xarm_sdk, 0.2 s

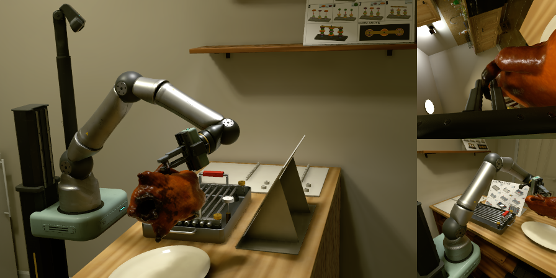R 506 -301 313, -56 -79 -24, 32 5 -94, 12. Base. Camera 1048 -1544 690, -31 92 -23, 95 31 -4
arm.set_servo_cartesian([506.5, -300.9, 312.8, -104.1, 13.2, 141.4])
arm.set_gripper_position(94)
base.move(0.0, 0.0, 0.0)

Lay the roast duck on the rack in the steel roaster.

arm.set_servo_cartesian([506.0, -300.0, 316.6, -103.6, 13.9, 141.6])
arm.set_gripper_position(2)
base.move(-0.2, 52.8, -0.1)
